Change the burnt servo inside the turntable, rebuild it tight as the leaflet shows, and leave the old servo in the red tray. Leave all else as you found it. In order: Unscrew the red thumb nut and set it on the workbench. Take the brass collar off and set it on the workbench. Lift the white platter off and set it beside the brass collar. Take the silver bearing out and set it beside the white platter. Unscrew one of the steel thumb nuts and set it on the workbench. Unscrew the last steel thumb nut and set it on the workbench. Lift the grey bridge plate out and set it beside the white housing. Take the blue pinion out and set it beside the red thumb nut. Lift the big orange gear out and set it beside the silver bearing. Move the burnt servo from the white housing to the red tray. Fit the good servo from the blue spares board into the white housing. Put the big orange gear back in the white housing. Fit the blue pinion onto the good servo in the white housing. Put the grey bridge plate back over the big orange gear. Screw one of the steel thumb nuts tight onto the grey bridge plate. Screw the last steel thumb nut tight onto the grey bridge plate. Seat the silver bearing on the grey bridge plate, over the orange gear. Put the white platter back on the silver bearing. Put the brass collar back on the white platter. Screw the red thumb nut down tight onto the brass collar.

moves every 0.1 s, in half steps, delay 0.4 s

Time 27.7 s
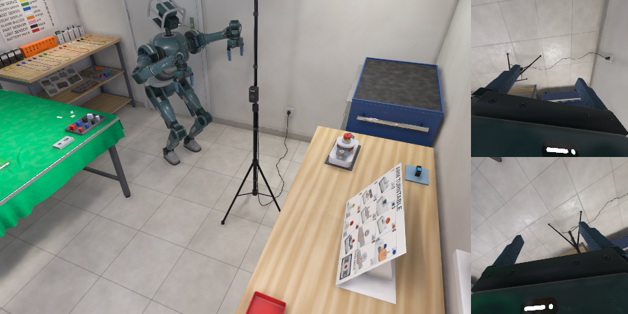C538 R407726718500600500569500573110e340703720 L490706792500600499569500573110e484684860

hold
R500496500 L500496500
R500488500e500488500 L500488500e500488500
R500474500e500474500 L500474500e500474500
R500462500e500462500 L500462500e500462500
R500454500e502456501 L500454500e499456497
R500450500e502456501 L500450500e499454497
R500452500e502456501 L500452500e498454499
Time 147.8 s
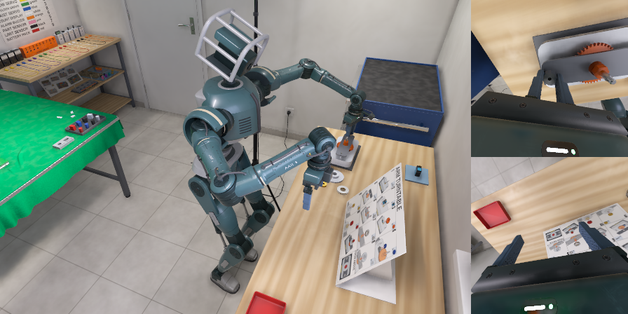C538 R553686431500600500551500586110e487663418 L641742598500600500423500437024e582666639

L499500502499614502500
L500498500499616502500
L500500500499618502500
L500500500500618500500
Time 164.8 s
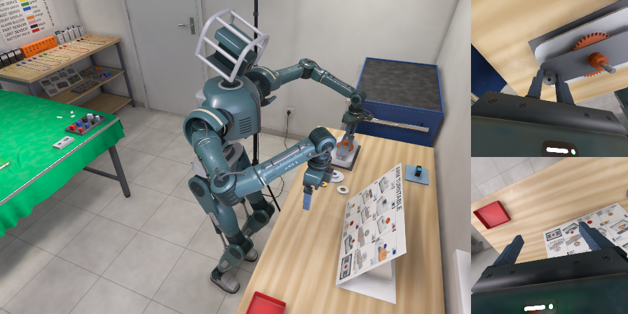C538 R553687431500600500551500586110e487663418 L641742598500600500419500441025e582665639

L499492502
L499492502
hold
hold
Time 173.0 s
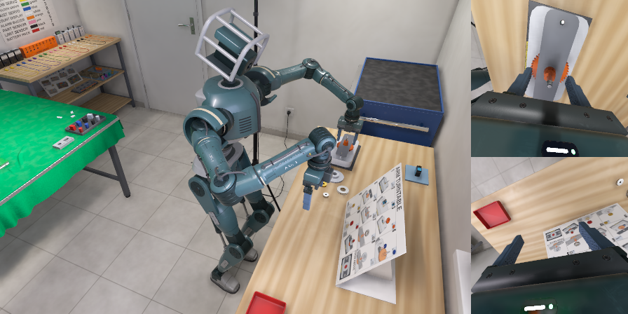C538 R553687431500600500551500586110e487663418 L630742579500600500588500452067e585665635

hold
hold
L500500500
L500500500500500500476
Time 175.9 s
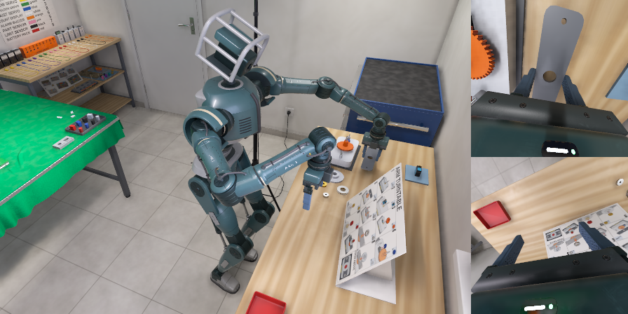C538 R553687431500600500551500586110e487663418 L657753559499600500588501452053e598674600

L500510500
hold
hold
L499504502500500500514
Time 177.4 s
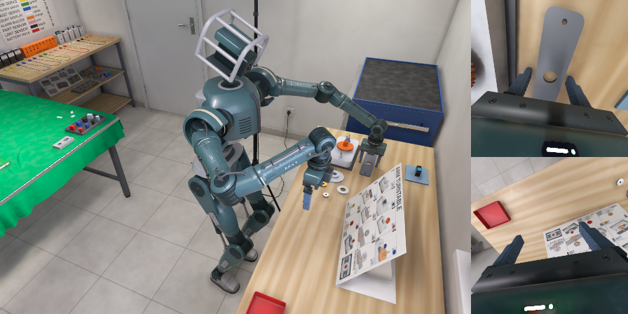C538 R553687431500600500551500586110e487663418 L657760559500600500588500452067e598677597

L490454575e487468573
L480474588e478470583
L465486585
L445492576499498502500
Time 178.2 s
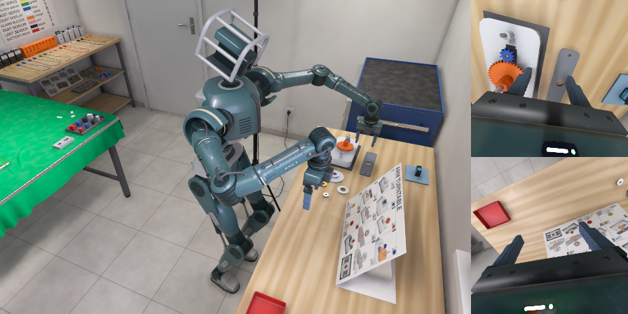C538 R553687431500600500551500586110e487663418 L652741579500600500588500452067e593666621

L488512507
L497510501
L500506500
hold
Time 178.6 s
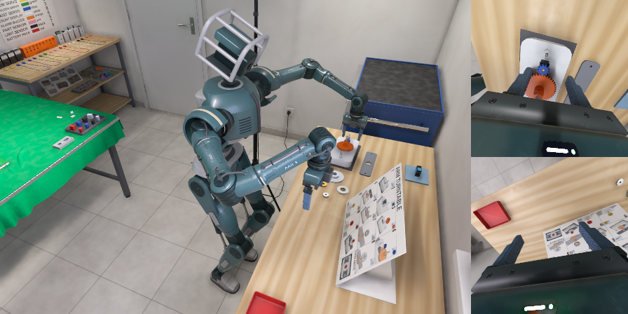C538 R553687431500600500551500586110e487663418 L638740589500600500588500453067e584664637

L500500500
hold
hold
L498512499500500500472
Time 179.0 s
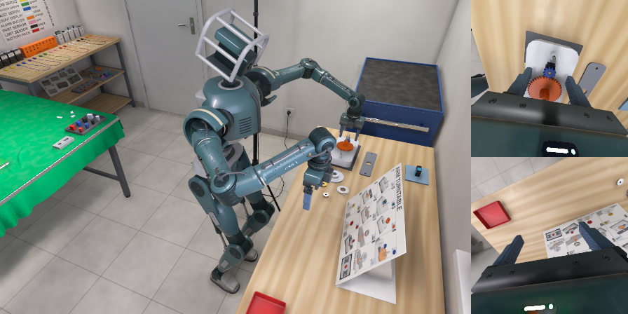C538 R553687431500600500551500586110e487663418 L637742590500600500588500453067e583665638

L498522499
L500522500
L500518500
L500510500
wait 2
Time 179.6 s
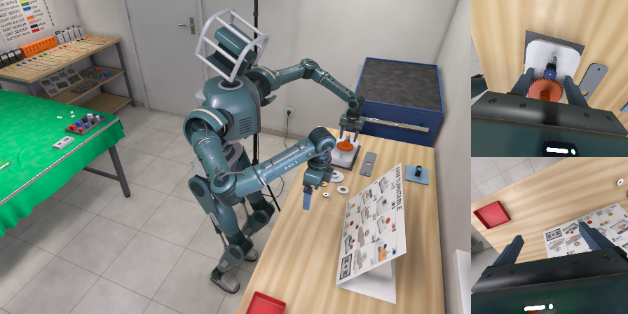C538 R553687431500600500551500586110e487663418 L636745590500600500588500453051e583666637

L500500500501500498476
hold
L500500500500500500500
hold
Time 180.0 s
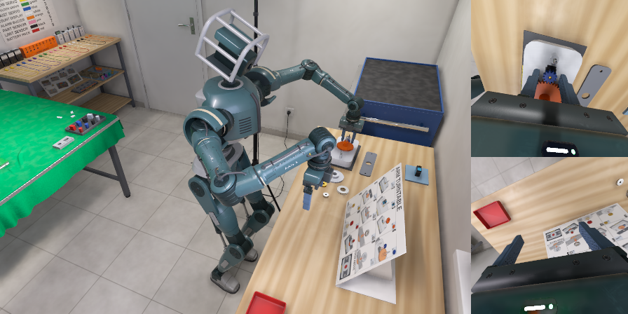C538 R553687431500600500551500586110e487663418 L636747590500600500588500453039e583666637

hold
hold
L500488500
L497474501
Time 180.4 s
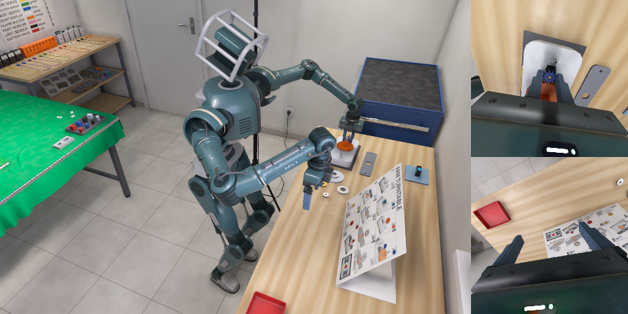C538 R553687431500600500551500586110e487663418 L637747590500600500588500453025e583666637

L489456499
L474448498
L443470499
L414500498
L403524489
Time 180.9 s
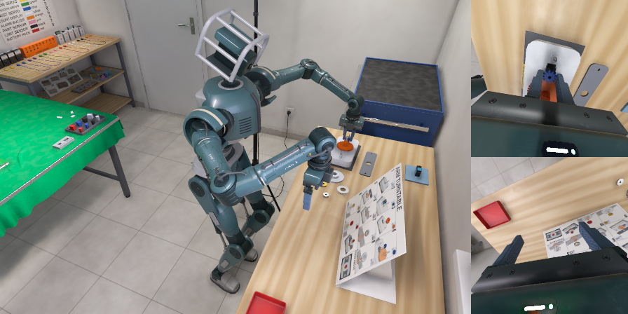C538 R553687431500600500551500586110e487663418 L635741590500600500588500453025e582665639

L407536477
L412540462
L421540448e518502486
L430540439
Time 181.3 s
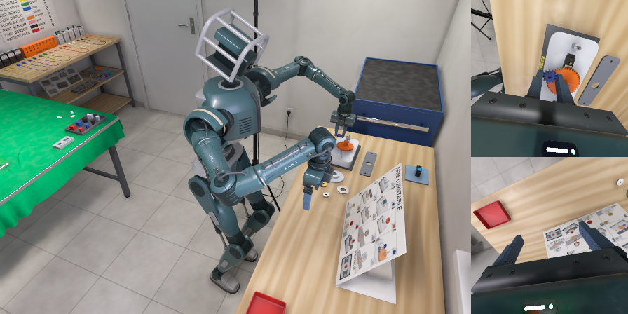C538 R553686431500600500551500586110e487663418 L619740589501600500588499453025e575665647

L439540437
L457546455
L476548475
L491538491
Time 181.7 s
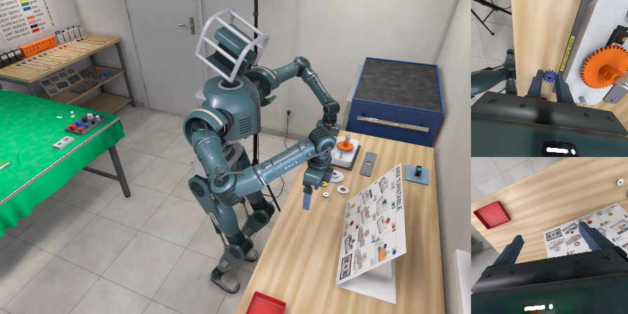C538 R553687431500600500551500586110e487663418 L602748579500600501588500453025e577666644

L499528497
L501520498
L502516501
hold
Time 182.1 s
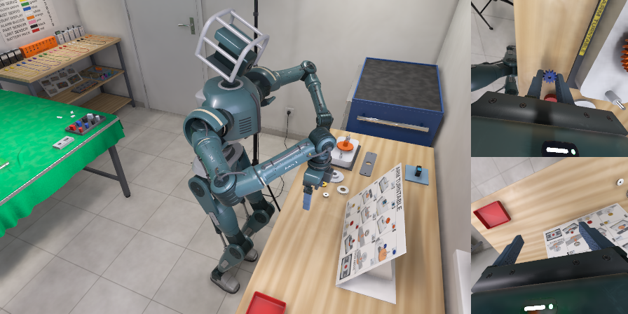C538 R553687431500600500551500586110e487663418 L596758572500600501588500453025e583669638

hold
hold
L499502502500500500514
hold
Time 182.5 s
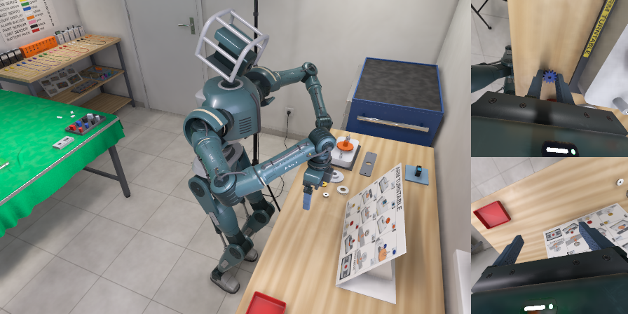C538 R553686431500600500551500586110e487663418 L596761572500600500588500453025e583670637

hold
L505500498
L503500499
hold
hold
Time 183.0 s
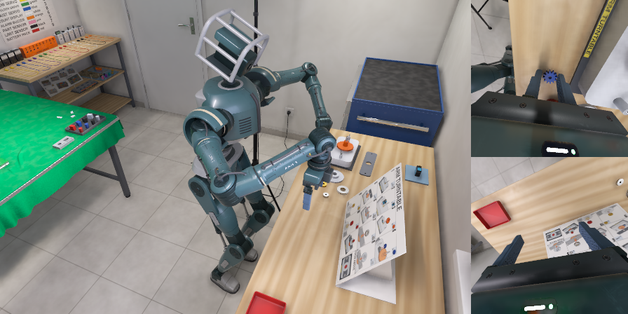C538 R553687431500600500551500586110e487663418 L595761572500600500588500453039e583670637

hold
L500484500
L504462500
L519438502
L535424506
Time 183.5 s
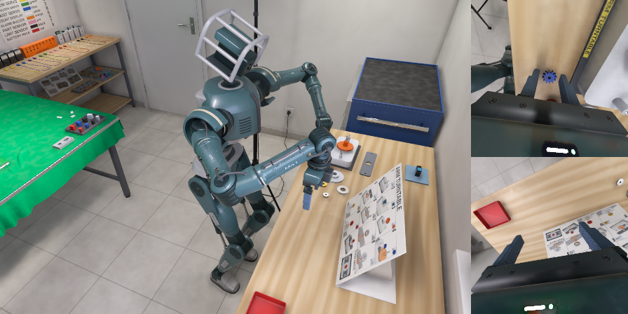C538 R553687431500600500551500586110e487663418 L596761572500600500588500453039e583670637

L555426511
L571432514e497478507
L577438515e504480500
L577440515e504482491
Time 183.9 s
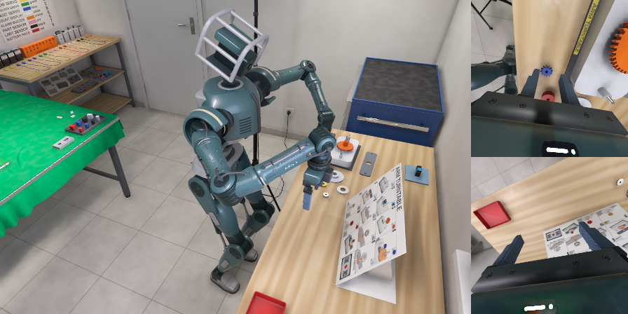C538 R553687431500600500551500586110e487663418 L600749572500600500588500453039e581667640

L579442516
L575448514
L564474511
L547504509
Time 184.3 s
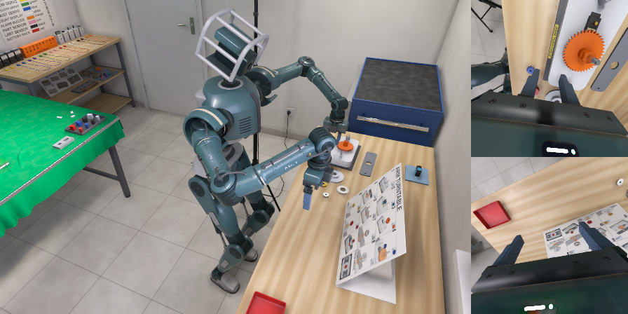C538 R553687431500600500551500586110e487663418 L614736575500600500588500453039e580664641

L526518506
L508518502
L500512500
L500506500
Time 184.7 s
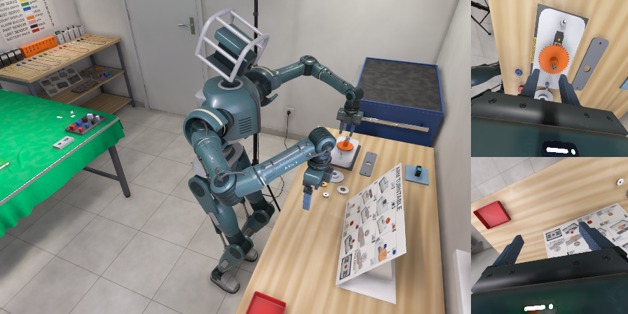C538 R553687431500600500551500586110e487663418 L629728579500600500588500453039e584661637

L500502500500498500500
hold
hold
L499512502
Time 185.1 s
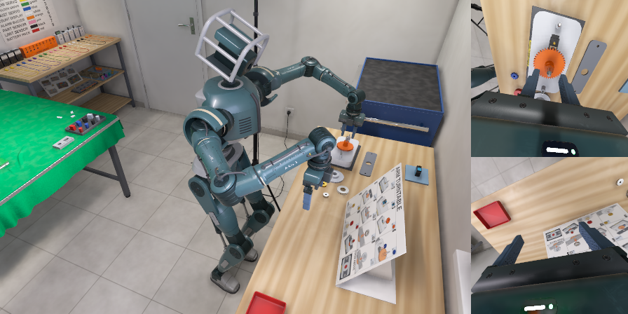C538 R553687431500600500551500586110e487663418 L631731579500600500588500453039e584662636

L498526504
L499534502
L500536500
L500528500
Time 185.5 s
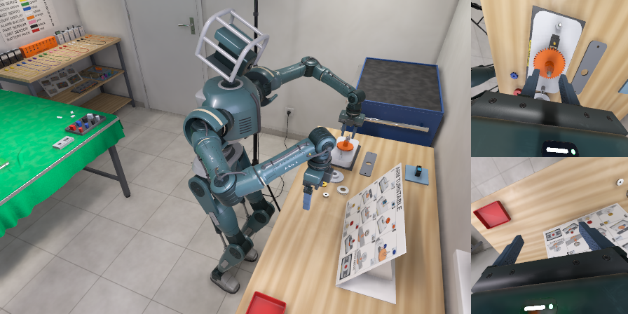C538 R553687431500600500551500586110e487663418 L631731579500600500589500454039e584662636

L498518499
L500506500
L500502500
hold
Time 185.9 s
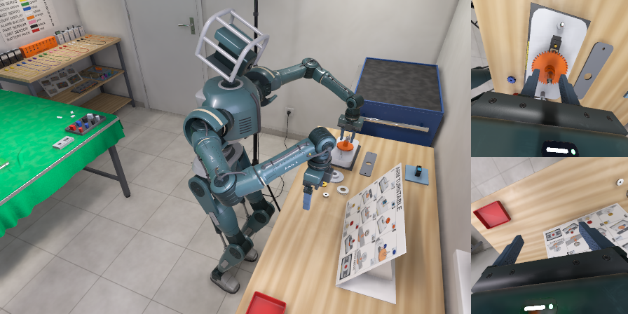C538 R553687431500600500551500586110e487663418 L630739579500600500589500454039e585664635

hold
L500500500500498500461
hold
L500500500500500500500
hold
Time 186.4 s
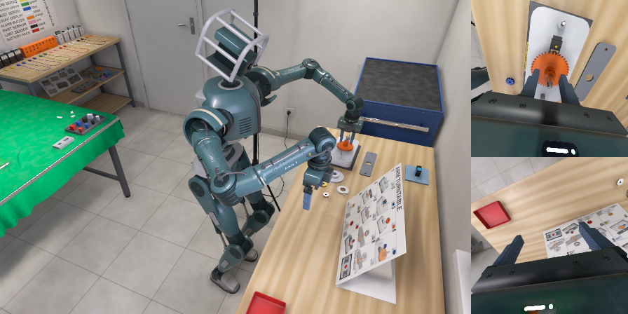C538 R553687431500600500551500586110e487663418 L630740579500600500589500454039e585664635

hold
hold
hold
hold
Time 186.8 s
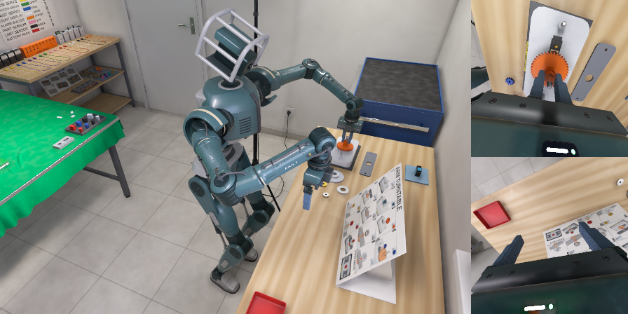C538 R553687431500600500551500586110e487663418 L630740579500600500589500454019e585664635

L500482500
L500466500
L500454500
L500450500
L500448500
L501448498e496482503
L502440492e502480496
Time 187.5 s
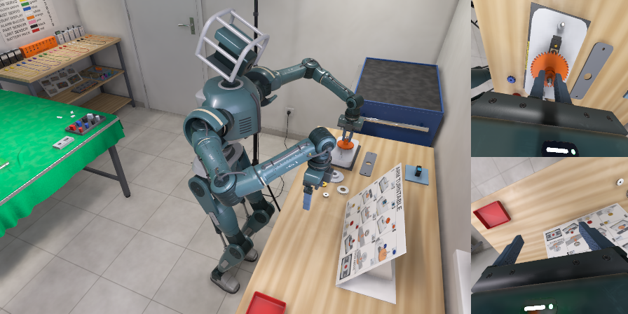C538 R553687431500600500551500586110e487663418 L630735579500600500589500454019e584663636

L501440480e508484488
L501474452e523490467
L505516422e536494444
L504544409
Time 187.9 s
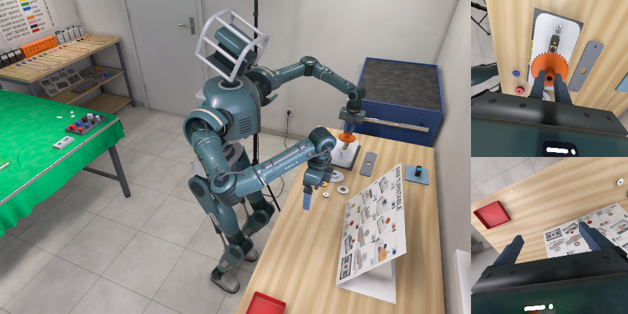C538 R553686431500600500551500586110e487663418 L630724579500600500589500454019e583660637

L503556411
L502560414
L503560412
L504560413
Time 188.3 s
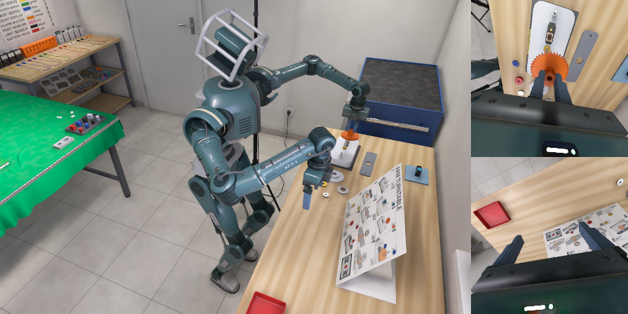C538 R553687431500600500551500586110e487663418 L631721566500600501589501454019e590659626

L504560413e521522417
L503558417
L504554419
L502546432
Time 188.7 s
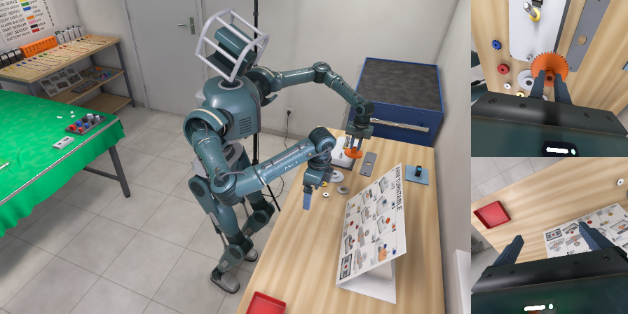C538 R553687431500600500551500586110e487663418 L632734547499600501589501454019e597664609

L500538449
L501530471
L501526489
L500520500
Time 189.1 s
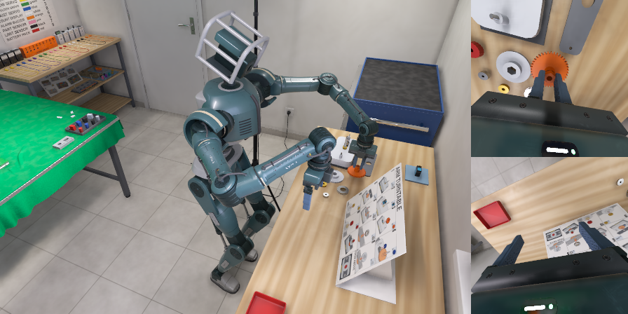C538 R553686431500600500551500586110e487664418 L632746529499600501589501454019e599670591

L501516503
hold
hold
L500508500
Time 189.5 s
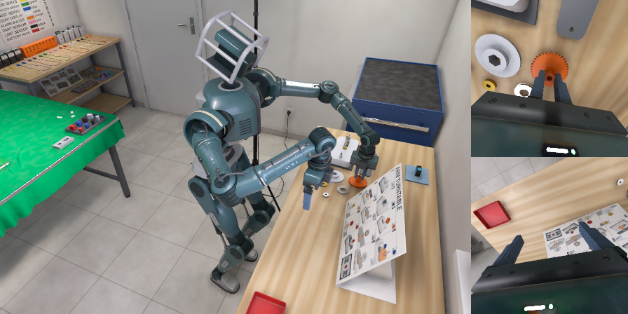C538 R553687431500600500551500586110e487664418 L632753524500600500589501454019e599674586

hold
L500508500500500500517
L499504502
L500500500
hold
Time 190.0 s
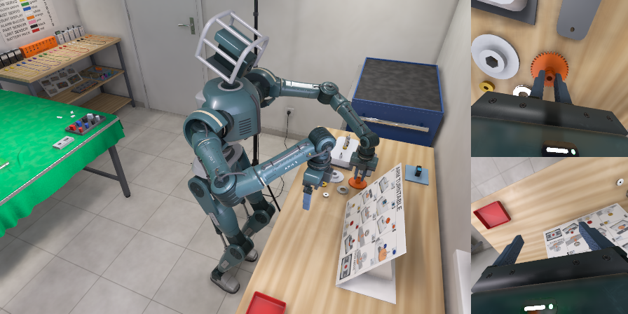C538 R553686431500600500551500586110e487664418 L633754524500600500589500454019e599674586

L500496500
hold
hold
hold
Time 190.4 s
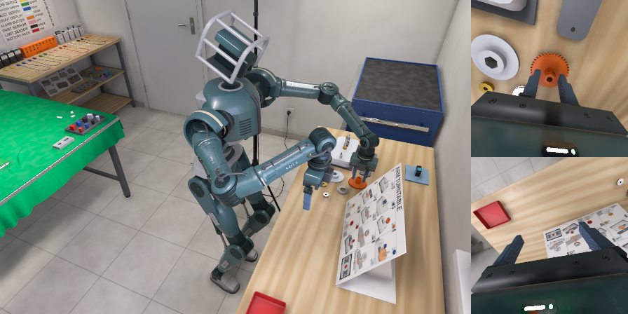C538 R553687431500600500551500586110e487664418 L633754524500600500589500454036e599674586

hold
L501482503
L502460510
L502438532
L501430558
L504442582
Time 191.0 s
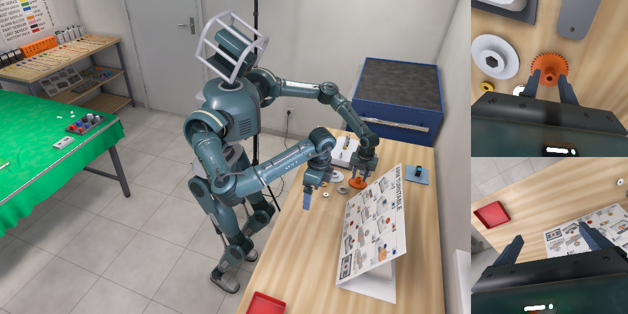C538 R553687431500600500551500586110e487664418 L633754524500600500589500454036e599674586

L506458598e488472592
L505468605e480478591
L503470604e476484586
L505470605500502500500e469488587
